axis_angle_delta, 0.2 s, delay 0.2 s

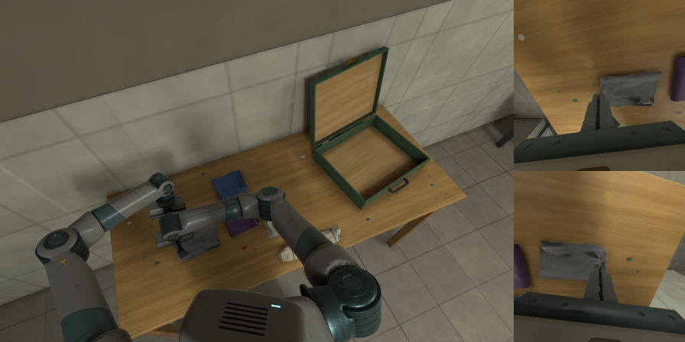R 513 173 91, 12 17 -98, -1 99 17, 3. L 583 174 97, -26 16 -95, -1 -99 -16, 3. Base. Camera 68 -42 1168, 52 -16 -84, -36 -93 -4

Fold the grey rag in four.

right position: -0.7 1.7 0.0; rotation: 0.82 -0.56 0.10 0.2; gripper: 0.4
left position: -0.8 1.7 0.0; rotation: 0.84 0.53 -0.07 0.1; gripper: 0.3
base: 0.6 -1.3 0.1
